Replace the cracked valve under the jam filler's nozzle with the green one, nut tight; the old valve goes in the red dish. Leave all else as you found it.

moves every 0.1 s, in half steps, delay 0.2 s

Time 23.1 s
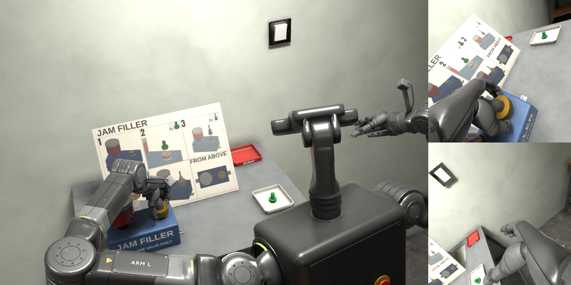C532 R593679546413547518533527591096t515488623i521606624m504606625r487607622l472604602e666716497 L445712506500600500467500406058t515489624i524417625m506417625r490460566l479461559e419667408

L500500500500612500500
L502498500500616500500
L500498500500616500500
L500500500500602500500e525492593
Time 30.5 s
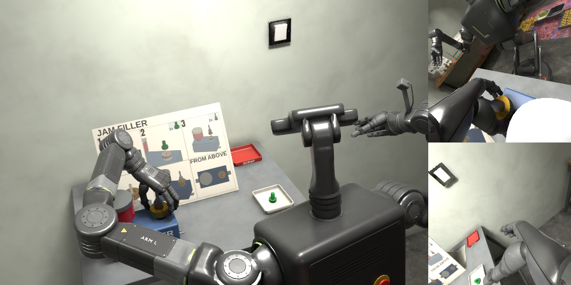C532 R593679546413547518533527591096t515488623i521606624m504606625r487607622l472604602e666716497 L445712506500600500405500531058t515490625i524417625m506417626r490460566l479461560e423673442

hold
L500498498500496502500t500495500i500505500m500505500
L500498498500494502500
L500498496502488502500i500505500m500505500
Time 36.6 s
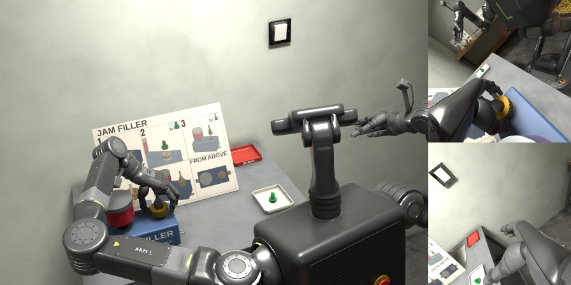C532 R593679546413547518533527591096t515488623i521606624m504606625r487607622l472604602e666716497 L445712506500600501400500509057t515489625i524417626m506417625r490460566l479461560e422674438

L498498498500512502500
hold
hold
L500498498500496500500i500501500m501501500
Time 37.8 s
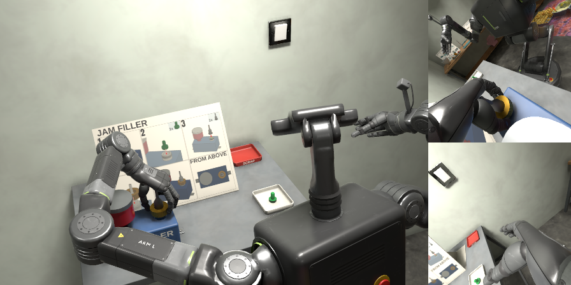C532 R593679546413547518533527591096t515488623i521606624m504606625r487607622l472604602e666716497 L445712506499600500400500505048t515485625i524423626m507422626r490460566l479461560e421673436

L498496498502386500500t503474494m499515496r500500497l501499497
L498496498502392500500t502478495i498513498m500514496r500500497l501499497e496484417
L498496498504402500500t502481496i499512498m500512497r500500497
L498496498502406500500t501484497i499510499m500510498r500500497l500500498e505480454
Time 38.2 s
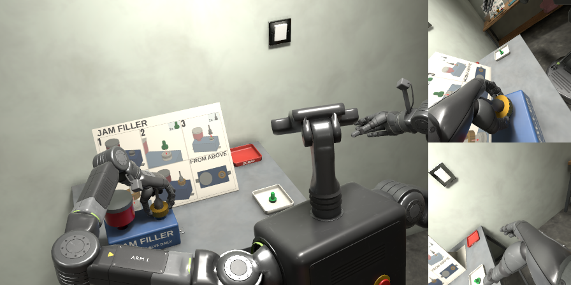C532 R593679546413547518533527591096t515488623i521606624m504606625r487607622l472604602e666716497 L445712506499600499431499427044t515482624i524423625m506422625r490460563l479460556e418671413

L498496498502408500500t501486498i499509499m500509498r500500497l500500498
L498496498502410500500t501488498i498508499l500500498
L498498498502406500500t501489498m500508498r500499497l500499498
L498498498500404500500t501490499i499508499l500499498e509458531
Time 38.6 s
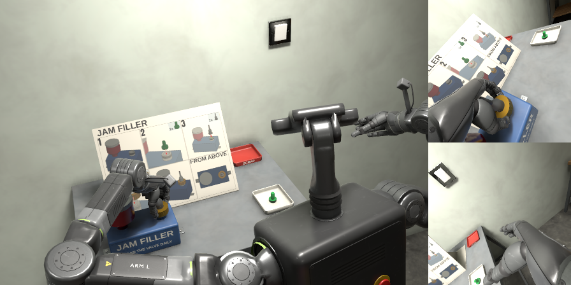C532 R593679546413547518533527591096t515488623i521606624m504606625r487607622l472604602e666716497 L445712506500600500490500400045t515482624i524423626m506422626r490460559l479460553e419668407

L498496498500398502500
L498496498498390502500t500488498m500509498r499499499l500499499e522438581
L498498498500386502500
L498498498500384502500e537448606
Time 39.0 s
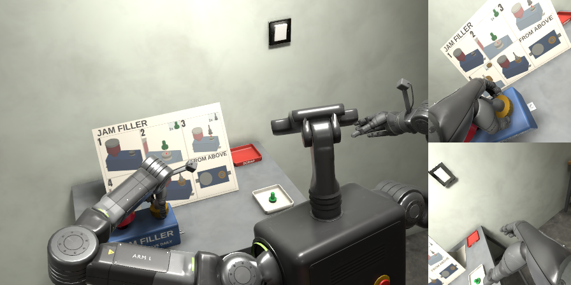C532 R593679546413547518533527591096t515488623i521606624m504606625r487607622l472604602e666716497 L445712506500600500557500418045t516483625i524423626m506422626r491459557l479459551e422658418

L498498498500382500500m500508498r500498499
L498498496500384500500e546470599
L498498496498386500500e555462588
L498498496498384500500e560458577
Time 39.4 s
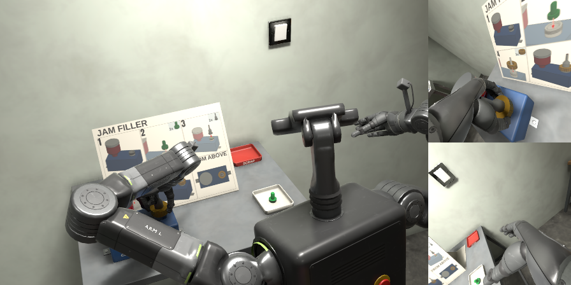C532 R593679546413547518533527591096t515488623i521606624m504606625r487607622l472604602e666716497 L445712506500600500597500478045t516484624i524424626m507423625r490458556l478458551e427651434

L500496496500396502500e552470562
L500498496500414502500e544476545
L500498496500442500500
L500496496500472500500
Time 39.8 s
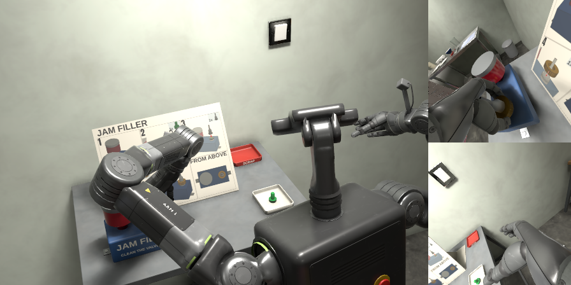C532 R593679546413547518533527591096t515488623i521606624m504606625r487607622l472604602e666716497 L445712506499600500579501561045t516484624i524424626m507423625r490457556l478458551e440643452

hold
hold
hold
L500498496500506500500t500493499i499503499m500503499
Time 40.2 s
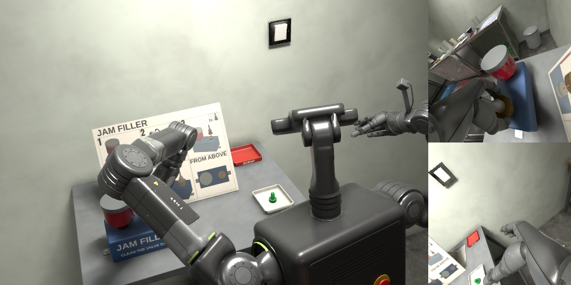C532 R593679546413547518533527591096t515488623i521606624m504606625r487607622l472604602e666716497 L445712506499600500566501575045t516484624i524424626m507423625r490457556l478458551e442643454

L500498496500516500500t499500500i500501500m500501500
L500498496500540500500t500501500i500499500m500499500
L498498496500564498500t499501500i500498500m500498500e489488469
L498498498500590498500t499501500i500498500m500497500
L498498498500606500500t500502500i500498500m500497500
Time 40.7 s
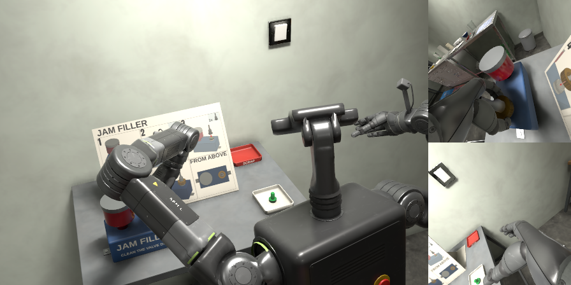C532 R593679546413547518533527591096t515488623i521606624m504606625r487607622l472604602e666716497 L445712506499600499575501566048t517486624i524423626m507423625r490457556l478458551e441643452

L498496498502614500500t499504500i500495500m500496500r500502504l500501503e460502419
L500498498502616500500t499503500
L500498498500616500500t499501500r500502507l501502506e452528401
L500500498500616500500l500501503
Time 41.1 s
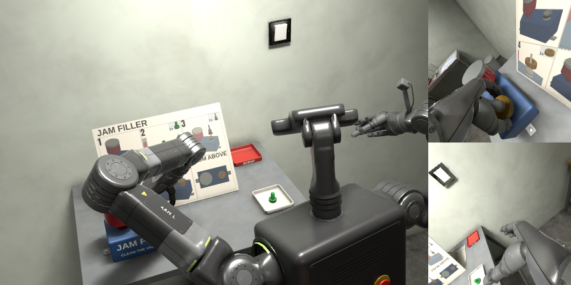C532 R593679546413547518533527591096t515488623i521606624m504606625r487607622l472604602e666716497 L445712506500600500600500501054t516488624i524420626m507419625r490457557l478458552e435641439

L498498498500614500500r500500504l500500503e450572398
L498498498502610498500r500500502l500500502
L496498498502604498500r500500502
L496498500502596498500
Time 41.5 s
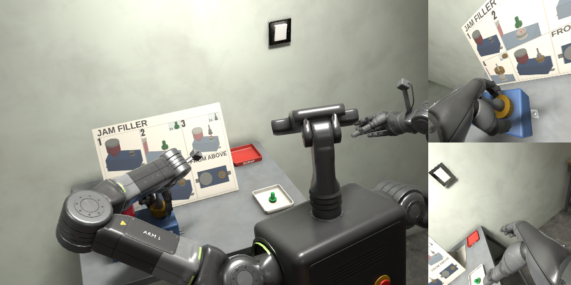C532 R593679546413547518533527591096t515488623i521606624m504606625r487607622l472604602e666716497 L445712506499600499561500421057t515489624i524417625m507417625r490459564l478460557e423655415

L498498500500590500500r500500501l500500501
L498498502500586498500
L498498502500584498500l501501501e487546505
L498500500500590498500
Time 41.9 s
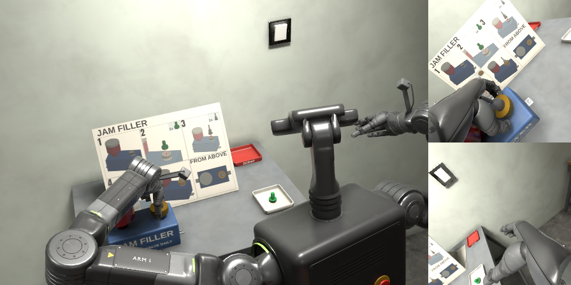C532 R593679546413547518533527591096t515488623i521606624m504606625r487607622l472604602e666716497 L445712506499600499497499400057t515489624i524417625m507417625r490459565l478460559e420664407

L498502498500596500500
L500498500500602500500
L500498500500608500500
L500498500500612498500
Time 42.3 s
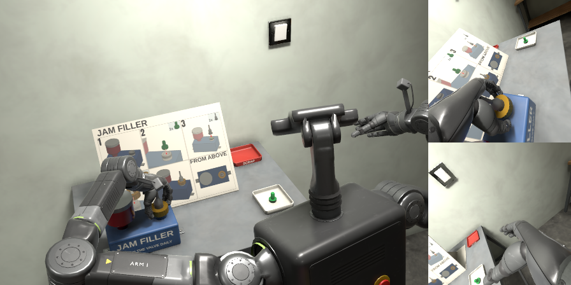C532 R593679546413547518533527591096t515488623i521606624m504606625r487607622l472604602e666716497 L445712506499600500436499423057t515489624i524417625m507417625r490459566l479461559e418670415

L500500500500616500500
L500500500500612500500e523498605
L502500500498592502500
L500498498498564502500
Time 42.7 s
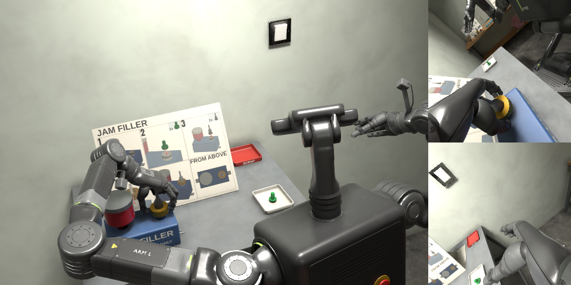C532 R593679546414547518533527591096t515488623i521606624m504606625r487607622l472604602e666716497 L445712506500600501400500493057t515489624i524417625m507417625r490459566l479461559e421672434

L500498496498534502500
hold
hold
L498498498
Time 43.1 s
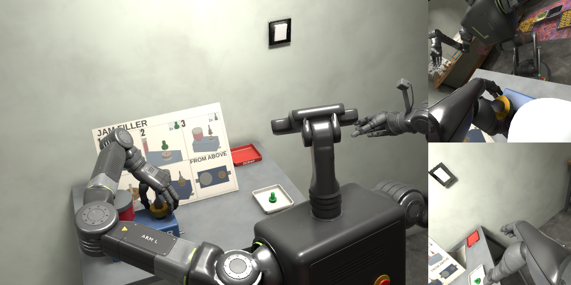C532 R593679546413547518533527591096t515488623i521606624m504606625r487607622l472604602e666716497 L445712506500600500405500531057t515489624i524417625m507417625r490459566l479461559e424672442

hold
Lt500495500i499505500m499505500
L498498498502496500500
L498498498502492500500t500495500i500505500m500505500
L498498498500488500500t500496500i500505500m500504500
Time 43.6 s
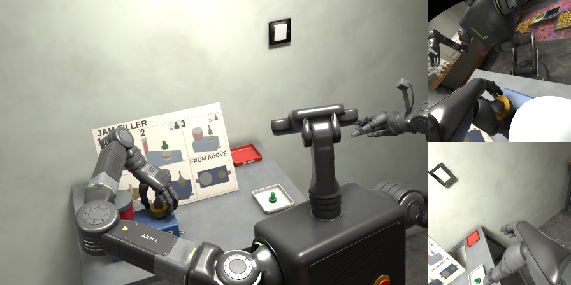C532 R593679546413547518533527591096t515488623i521606624m504606625r487607622l472604602e666716497 L445712506500600500405500531050t515486624i524421626m506421625r490459566l479461559e424672442

L500498498500478500500t500498500i500501500m500502500
L500498498500458500500t501485498i499507499m500508498r500500498l500500499
L498498498502436500500t503472494i499513498m500513496r500500497l500500497e482496442
L498498496502414500500t503470492i498515497m500514495l501500497
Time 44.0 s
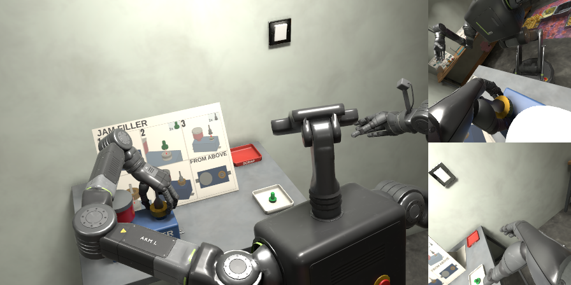C532 R593679546413547518533527591096t515488623i521606624m504606625r487607622l472604602e666716497 L445712506499600500401499514046t514484624i524423626m506423626r490460565l479461559e422673438

L498498496502400500500t503472493i498516497m499515496r500500497
L498498496502392498500t503477495i498514498m499513497r500500497l501499498e486496402
L498498498502394498500t503480496i499512498m500511498l500500498
L498498498502398500500t502484497i499510499m500510498r500500497l500500498
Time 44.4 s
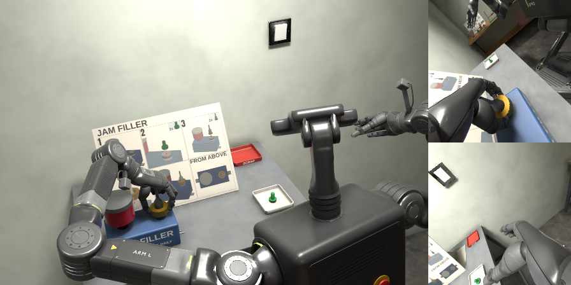C532 R593679546413547518533527591096t515488623i521606624m504606625r487607622l472604602e666716497 L445712506499600500414499449044t515482624i524423625m506423625r490460562l479461556e418672421

L498498498502400500500t502487498i499509499m500508498l500500498
L498498498502406500500t501489498i498508499m500507498r500499497l500499498e504484458
L498498498502408500500t501491499i499507499l500499498
L500498498500410500500
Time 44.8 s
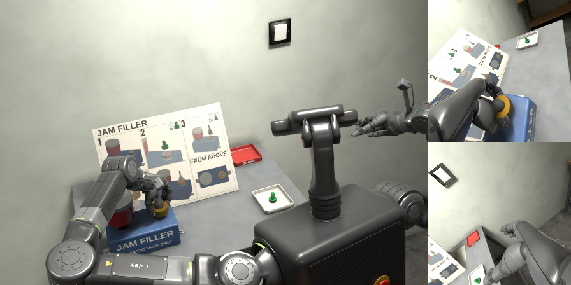C532 R593679546413547518533527591096t515488623i521606624m504606625r487607622l472604602e666716497 L445712506499600500461500408045t515482624i524423626m506423625r490460559l479460553e418671410

L498498498500408500500t501489499i499508499r499499499l500499499e507470515
L498498498500406500500t501487498i498509499m500508498
L498498498500400502500l500499499
L498498498500396502500r500499499e517450574
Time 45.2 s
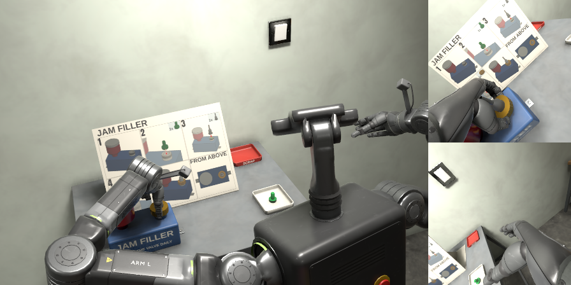C532 R593679546413547518533527591096t515488623i521606624m504606625r487607622l472604602e666716497 L445712506500600500533500406045t516483625i524422626m506423625r490458557l478459552e420664411

L498498498500392500500
L498498498500390500500
L498500498500390500500e538462600
L498498498500392502500e543464593
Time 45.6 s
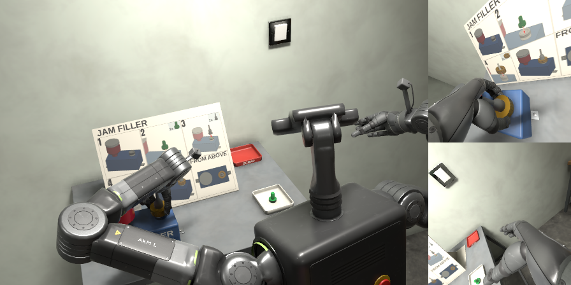C532 R593679546413547518533527591096t515488623i521606624m504606625r487607622l472604602e666716497 L445711506500600500584500446045t516483625i524423626m506423625r490458556l478458551e423657423

L498498498500394502500e554454584
L500496498500398500500e557450570
L500494498500412500500e551460553
L498494498500436500500t499486498m500506499e540470536
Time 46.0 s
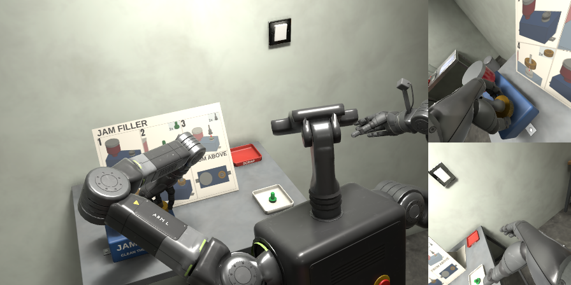C532 R593679546413547518533527591096t515488623i521606624m504606625r487607622l472604602e666716497 L445711506500600500596500528045t516484625i524423626m506424625r490458556l478458551e435646445

L498496498500466500500
hold
hold
Lt500488498i499507499m501506499
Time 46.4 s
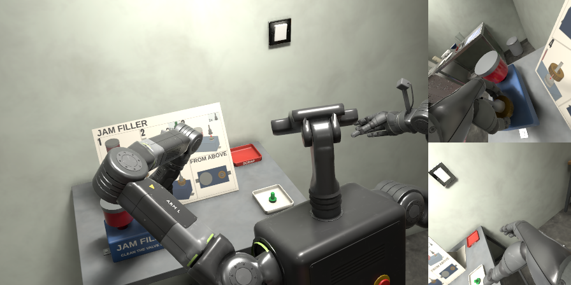C532 R593679546413547518533527591096t515488623i521606624m504606625r487607622l472604602e666716497 L445711506500600500583500556045t515484625i524423626m506423625r490458556l478458551e440642450

Lt500489498i500506499m501505499
L498498498500498500500t500495500i500502500m500502500
L498500498500496500500t501500500i500499500m499500500
L500496496500496500500t500501500m499499500
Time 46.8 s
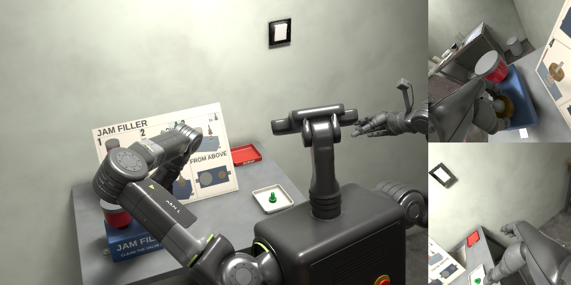C532 R593679546413547518533527591096t515488623i521606624m504606625r487607622l472604602e666716497 L445711506500600500583500555046t515484624i524424626m506423626r490458556l478458551e440642450

L500488496t500501500i499498500m500498500
L500480498500510500500t500502500i499498500m500497500
L498478498500526500500t500504500i500496500m500496500
L498482498502536500500t500503500i500496500
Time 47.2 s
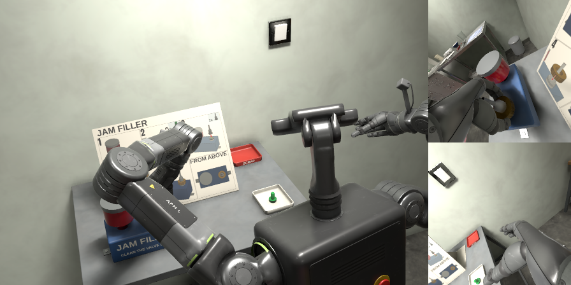C532 R593679546413547518533527591096t515488623i521606624m504606625r487607622l472604602e666716497 L445710506500600500582501557050t515486625i524421626m506422626r490458556l478458551e440642450

L500488498502538500500i500498500r500502503l500501501
L500496498500526500500t500500499m501499500r500502506l501502505
Lt500499500l500501504
L498498498500502500500l500501503
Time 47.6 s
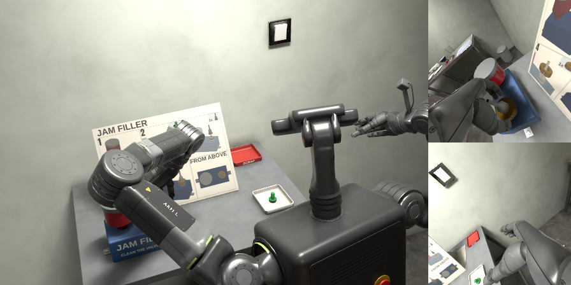C532 R593679546413547518533527591096t515488623i521606624m504606625r487607622l472604602e666716497 L445707506499600500594501534056t515489624i523418626m506418626r490459559l478460553e438641445

Lr500500502l501502503
Lr500500502l501501503
Lr500500502
Lr500500502
L498500496r500500502l500500501
Ll500500501
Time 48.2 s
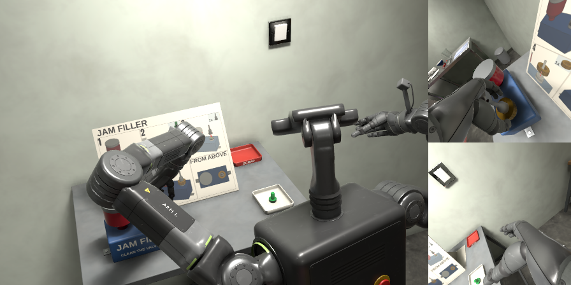C532 R593679546413547518533527591096t515488623i521606624m504606625r487607622l472604602e666716497 L445707506499600500594501533055t515488625i523418626m506418626r490460564l479461558e438641445

Lr500500501l500500501
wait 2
L498498498500544498500t500496500i500504500m500505500e487496469
L498498500500590498500t500490500i500509500m500511500
L498496496500612500500t500489500i500512500m500513500
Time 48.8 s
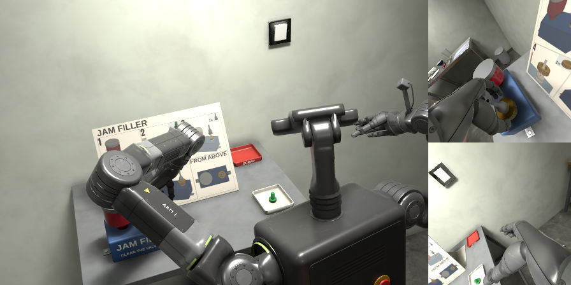C532 R593679546413547518533527591096t515488623i521606624m504606625r487607622l472604602e666716497 L445707506499600500594501533055t515488625i523418626m506418626r490460566l478461559e438641445

L498498496500610500500t500489500i500513500m500513500e453530407
L498498498502590500500t500489500i500514500m500513500
L500498500502566500500t500489499i500513499m500511499
L500498500502534500500t500489499i500508499
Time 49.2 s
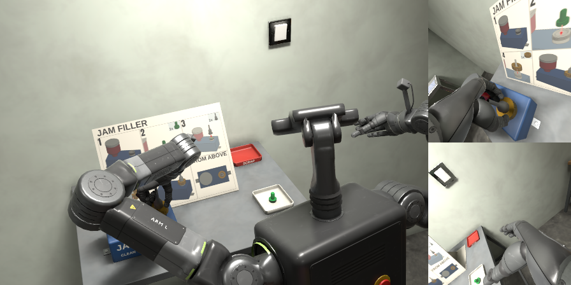C532 R593679546413547518533527591096t515488623i521606624m504606625r487607622l472604602e666716497 L445707506500600499594500465031t515477625i523430626m506432626r490460566l478461559e430644429

L500498498500510500500t501495498i500504498m500502498
L500500498500494500500t502488496i499506497m499505497r500500498l500499498
L500498498500486500500t502481493i498510496m499508496r500500497l501500497
L498498500500480500500t502480493i498511496m499508496r500500497l501499497
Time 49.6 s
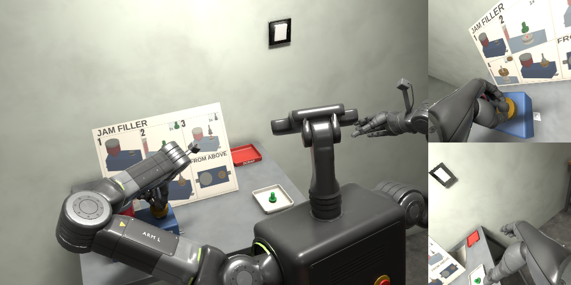C532 R593679546413547518533527591096t515488623i521606624m504606625r487607622l472604602e666716497 L445707506500600500579500439019t515472625i524437626m507439625r490460566l478461559e426648422

L500498500500476500500t502480494i498512497m500509497r500500497l501499497e510484519
L500498500500472500500r500500497
L500498498500468500500i497512496r500500497l500500498
L498496498500464500500m499509496r500500497l500500498
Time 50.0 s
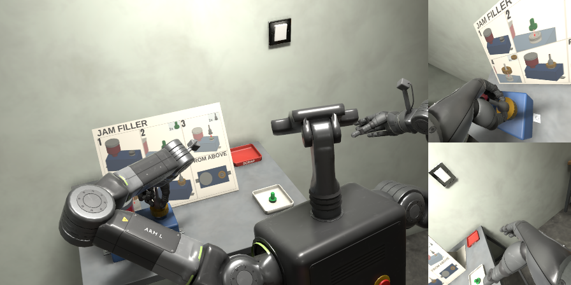C532 R593679546413547518533527591096t515488623i521606624m504606625r487607622l472604602e666716497 L445707506500600500586500449017t515470624i525438626m506440625r490460562l479460556e428646425

L498492498500462500500e519480530
L500490498500462500500r500499497l500499498e521480530
L500490500500462500500e519484530
L500492500500460500500e519486532
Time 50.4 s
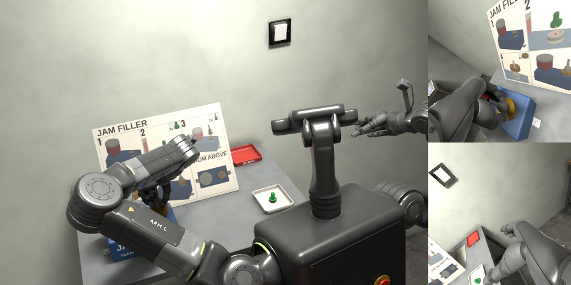C532 R593679546413547518533527591096t515488623i521606624m504606625r487607622l472604602e666716497 L445706506500600500597500475017t515471624i524438626m505440625r490460559l479460553e432642432

L500492498500462500500
L498492498500462500500r499499499l500499499
L498490498500464500500
L498488498500472500500
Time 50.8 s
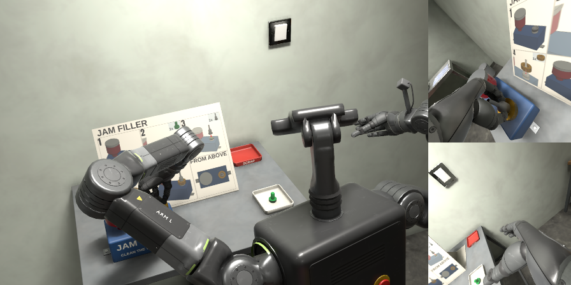C532 R593679546413547518533527591096t515488623i521606624m504606625r487607622l472604602e666716497 L445705506500600500600500499017t515471624i523438626m505440625r490459557l478459552e435640437

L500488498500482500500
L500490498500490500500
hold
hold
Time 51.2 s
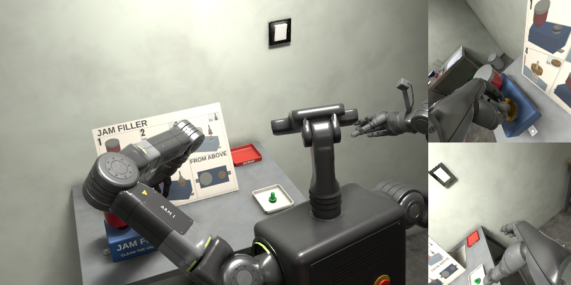C532 R593679546413547518533527591096t515488623i521606624m504606625r487607622l472604602e666716497 L445703506500600500598500520017t515471624i523438625m505440625r490458556l478458551e437639441

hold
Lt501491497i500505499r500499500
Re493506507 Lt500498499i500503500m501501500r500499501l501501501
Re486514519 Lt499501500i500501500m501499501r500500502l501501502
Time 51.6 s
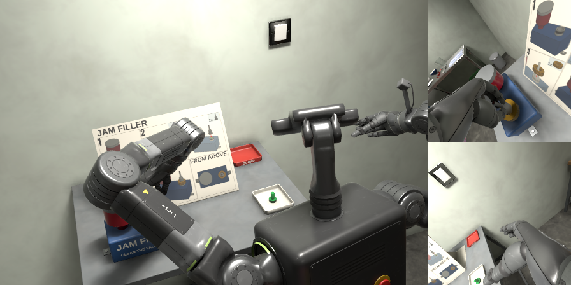C532 R593679546413547518533527591096t515488623i521606624m504606625r487607622l472604602e666716497 L445702506500600500598500522004t516463622i523444624m505445623r490458556l478458551e438639441

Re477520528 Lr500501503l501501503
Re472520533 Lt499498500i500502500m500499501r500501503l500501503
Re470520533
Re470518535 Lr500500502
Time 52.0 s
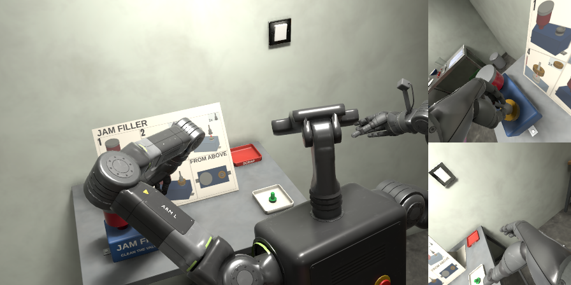C532 R593679546413547518533527591096t515488623i521606624m504606625r487607622l472604602e662719502 L445702506500600500598501522006t516465623i523444624m506445623r490458559l479459553e438639441

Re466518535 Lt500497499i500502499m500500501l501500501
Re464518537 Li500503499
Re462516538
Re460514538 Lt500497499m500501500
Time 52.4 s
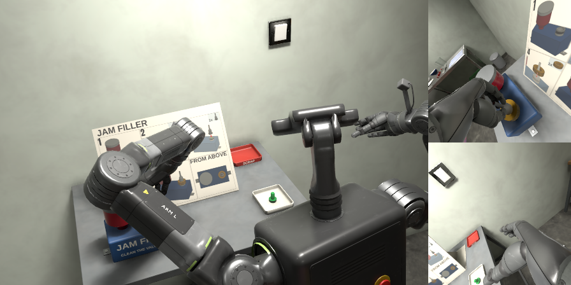C532 R593679546413547518533527591096t515488623i521606624m504606625r487607622l472604602e657722507 L445702506499600500598501522005t516465623i524444625m506445624r490459561l478460555e438639441

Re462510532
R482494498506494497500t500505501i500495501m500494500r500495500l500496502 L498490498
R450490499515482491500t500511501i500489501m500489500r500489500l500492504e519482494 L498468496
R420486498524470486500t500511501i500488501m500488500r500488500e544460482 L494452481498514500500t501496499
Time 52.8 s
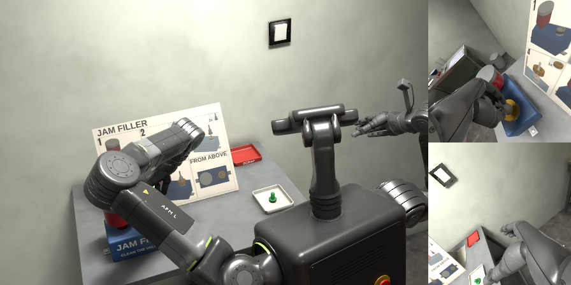C532 R592679546413547517533526591096t515488623i521605624m504606625r487606622l472604602e648725516 L445702506500600500598501522005t516465623i524445625m506445624r490458561l479460555e438639441

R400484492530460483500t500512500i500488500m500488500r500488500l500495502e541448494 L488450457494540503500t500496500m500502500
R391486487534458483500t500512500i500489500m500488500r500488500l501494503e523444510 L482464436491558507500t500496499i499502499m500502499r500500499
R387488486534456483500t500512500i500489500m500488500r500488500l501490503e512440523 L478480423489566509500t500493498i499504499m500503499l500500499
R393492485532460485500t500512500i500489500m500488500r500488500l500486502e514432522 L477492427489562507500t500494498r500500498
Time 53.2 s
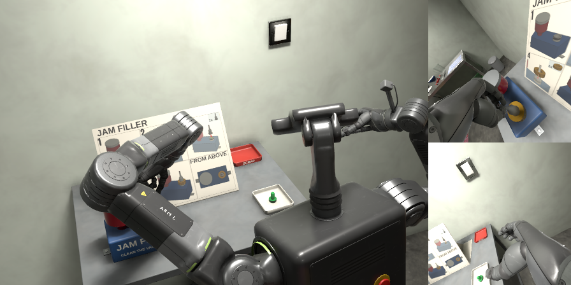C532 R576677545416554506512507599072t515503624i521589626m504591625r488591622l472596606e656715515 L444693501498600497600502503001t516462623i524446624m506447624r490458561l479460555e435637429

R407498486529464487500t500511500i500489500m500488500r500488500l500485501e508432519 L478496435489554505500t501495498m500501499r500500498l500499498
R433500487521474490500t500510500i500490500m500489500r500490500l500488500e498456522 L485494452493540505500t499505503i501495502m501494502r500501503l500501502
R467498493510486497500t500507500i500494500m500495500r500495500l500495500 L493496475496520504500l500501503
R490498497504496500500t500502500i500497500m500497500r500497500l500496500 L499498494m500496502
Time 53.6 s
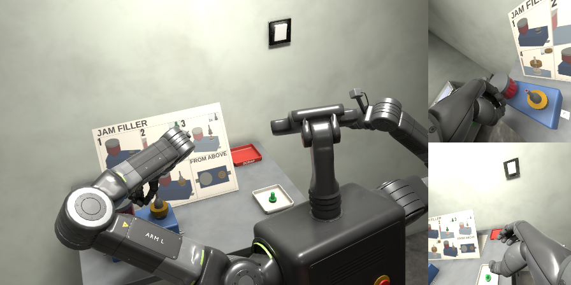C532 R557677543422562497487488599046t515516624i521577626m504577625r488577622l472580609e657703518 L439692488491599493594505466000t516458621i523448624m506449623r490458560l478460554e429642413

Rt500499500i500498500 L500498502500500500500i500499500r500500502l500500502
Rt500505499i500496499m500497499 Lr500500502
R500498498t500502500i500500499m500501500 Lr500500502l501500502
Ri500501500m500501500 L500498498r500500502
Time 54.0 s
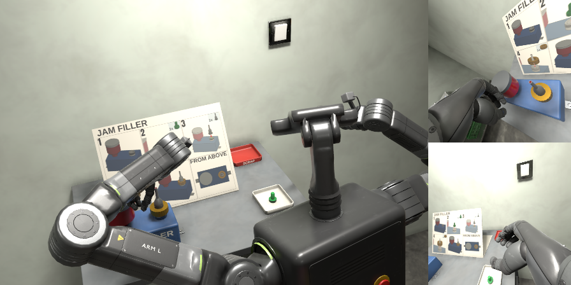C532 R553677542423564496481484597034t515521625i521571626m504571625r488571622l472573609e656701520 L438691485489599492590506457005t514463625i524443626m506443626r490459563l478461557e428645408

Rm500501500
L505494513500510498500t500506500i500494500m500494500
L511488531500526496500t500511500i500488500m500488500
L516486544503536494500t500516500i500484500m500484500e492516515
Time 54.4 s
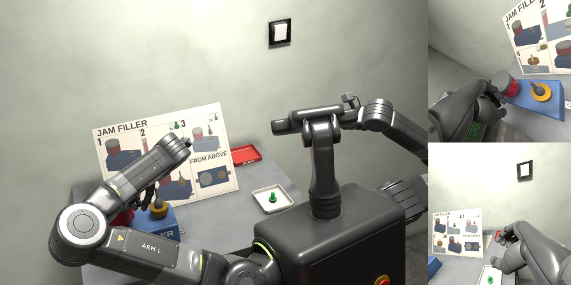C532 R553677542423564496481484597032t515523624i521570625m504571625r488571622l472573609e656701520 L438691486490599492589506455008t515465625i524442625m506442626r490459566l479461559e428645408

L515486548503538494500t500514500i500486500m500486500e488520515
L513486548503536494500
L515484548503538494500
L517492546503538494500
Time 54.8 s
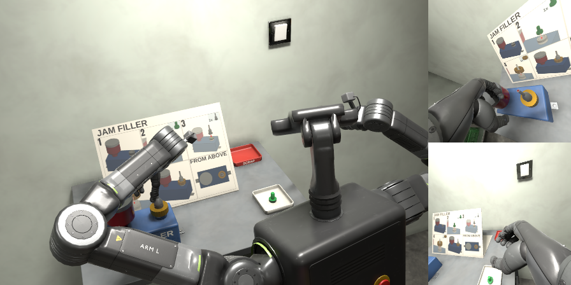C532 R553677542423564496481484597032t515523624i521570625m504571625r488571622l472573609e656701520 L441688496492600495575503433042t514481625i524425626m506424626r490459566l479461559e426647412

L516502544503538494500
L511520533503538494500
L504538517503536494500
L500550502503536492500
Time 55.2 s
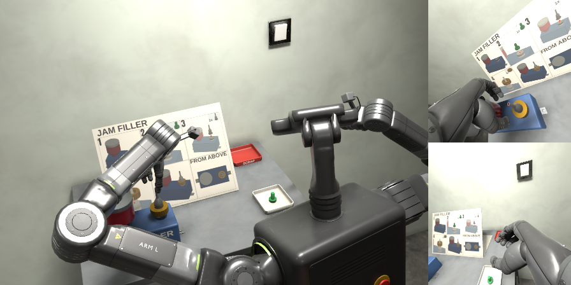C532 R553677542423564496481484597032t515523624i521570625m504571625r488571622l472573609e656701520 L445688505495600498556501417044t514482625i524424626m506423626r490459566l479461559e425649414

L498552498503536492500
L498550496503528494500e488534477
L500550498502518498500e493522485
L502540498
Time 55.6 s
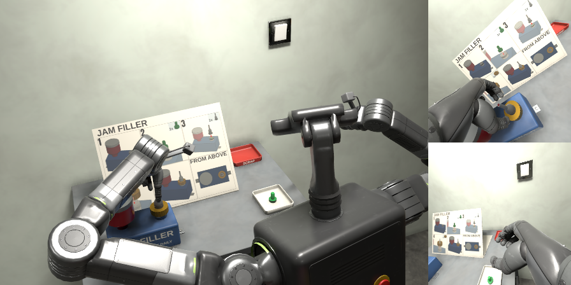C532 R553677542423564496481484597032t515523624i521570625m504571625r488571622l472573609e656701520 L445700506500600500532500405044t514482625i524424626m506423626r490459566l479461559e421659410

L502528498
L500512498
L500504498
hold
